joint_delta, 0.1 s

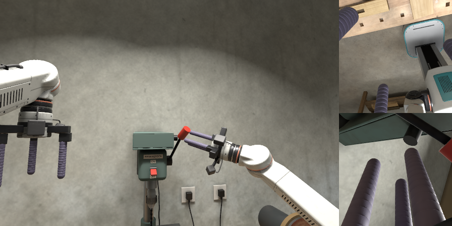R joints 97 51 122 78 127 35 -60, 767 -219 1460, 61 75 26, -72 66 -19, 37. L joints 151 5 16 35 58 -161 77, 615 240 1385, 0 0 -100, 0 -100 0, 116. Torso joints 657. Camera 142 -18 1498, 98 -19 10, -19 -98 0

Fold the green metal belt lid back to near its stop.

R474496544491515576371500
